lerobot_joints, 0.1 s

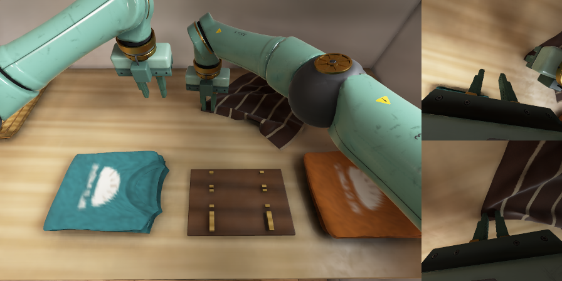R joints 98 -12 -103 28 -111 96 -163, 639 7 794, -1 -1 -100, -11 -99 1, 16. L joints 88 26 -65 90 115 -130 104, 588 138 894, 14 0 -99, 1 -100 0, 33. Torso joints 214. Base. Head 0 54. Camera 195 0 1237, 58 0 -81, 0 -100 0
{"right_j1.pos": 97.9, "right_j2.pos": -11.7, "right_j3.pos": -103.2, "right_j4.pos": 28.0, "right_j5.pos": -110.9, "right_j6.pos": 95.5, "right_j7.pos": -162.7, "right_grip.pos": 14, "left_j1.pos": 87.7, "left_j2.pos": 26.4, "left_j3.pos": -64.6, "left_j4.pos": 90.2, "left_j5.pos": 115.0, "left_j6.pos": -130.1, "left_j7.pos": 103.9, "left_grip.pos": 30, "t1.pos": 213.9, "forward.pos": 0.0, "left.pos": 0.0, "turn_left.pos": 0.0, "pan.pos": 0.0, "tilt.pos": 54.4}

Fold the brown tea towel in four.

{"right_j1.pos": 97.0, "right_j2.pos": -15.9, "right_j3.pos": -103.5, "right_j4.pos": 20.6, "right_j5.pos": -110.6, "right_j6.pos": 96.0, "right_j7.pos": -166.0, "right_grip.pos": 14, "left_j1.pos": 87.7, "left_j2.pos": 26.4, "left_j3.pos": -64.6, "left_j4.pos": 90.2, "left_j5.pos": 115.0, "left_j6.pos": -130.1, "left_j7.pos": 103.9, "left_grip.pos": 30, "t1.pos": 213.9, "forward.pos": 0.0, "left.pos": -0.1, "turn_left.pos": 0.0, "pan.pos": 0.0, "tilt.pos": 54.4}
